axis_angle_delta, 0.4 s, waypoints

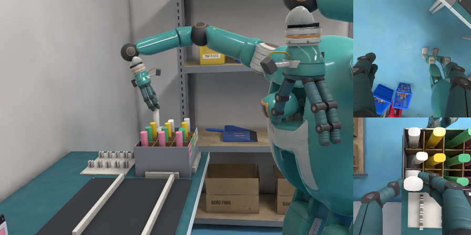R 383 -519 210, -34 17 -93, 44 90 1, 23, tips 0 -20 145, 12 18 146, -12 21 146. L 359 358 316, 0 0 -100, 0 -100 0, 126, tips 0 75 145, 12 -74 147, -12 -74 147. Base. Camera 785 900 497, -32 -92 -23, -94 34 -5

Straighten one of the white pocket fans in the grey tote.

right position: 0.0 0.1 -5.0; rotation: -0.24 0.97 0.05 0.4; gripper: 0.8; thumb: 0.0 1.2 -0.4; index: 0.0 -0.6 -0.2; middle: 0.0 -1.3 -0.4
left position: 0.0 0.0 0.0
base: 0.1 0.0 0.0
